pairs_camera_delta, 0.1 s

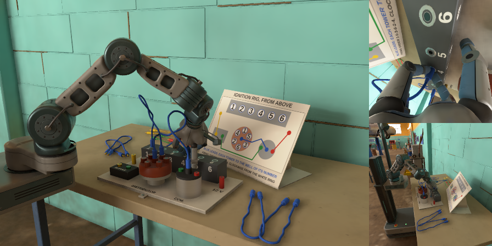R 14 100 1295, -11 63 77, -98 6 -19, 8, tips 0 -13 156, 97 0 156, 0 14 156, -100 0 155. Base. Camera 529, -2 -96 -27

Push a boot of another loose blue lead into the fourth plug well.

position x=+0 y=+3 z=-2 rotation rx=-0.7 ry=+0.2 rz=+0.6 grip=-8 thumb thumb_x=+0 thumb_y=+21 thumb_z=-13 index index_x=+0 index_y=+0 index_z=+0 middle middle_x=+0 middle_y=-32 middle_z=-23 ring ring_x=+2 ring_y=+0 ring_z=+1 | base forward=+0 left=+0 turn_left=+0.0
